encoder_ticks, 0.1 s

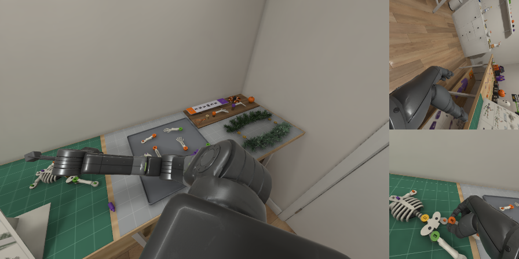R joints 36 23 -32 98 -3 -99 94, 561 -243 34, 33 14 -93, 44 -90 2, 7, tips 17 31 125, 17 61 126, 6 45 63, -10 43 55, -22 42 51. L joints -19 33 38 111 21 -44 137, 404 609 102, 100 0 -6, 3 -82 57, 96, tips 15 12 123, 21 -106 124, 4 -106 125, -13 -107 122, -28 -104 102. Torso joints 317. Base. Head -69 41. Camera 31 -78 554, 25 -70 -66, -93 -36 2
2459,2305,1687,3168,2016,921,3117,7,17,31,125,17,61,126,6,45,63,-10,43,55,-22,42,51,1835,2423,2481,3308,2284,1550,3609,96,15,12,123,21,-106,124,4,-106,125,-13,-107,122,-28,-104,102,317,0,0,2048,1261,2516

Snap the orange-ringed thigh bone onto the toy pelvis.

2494,2281,1674,3107,2012,927,3099,0,18,49,118,19,42,120,6,45,63,-11,44,55,-22,42,51,1834,2423,2481,3308,2284,1550,3609,96,15,12,123,21,-106,124,4,-106,125,-13,-107,122,-28,-104,102,317,0,0,2048,1261,2516
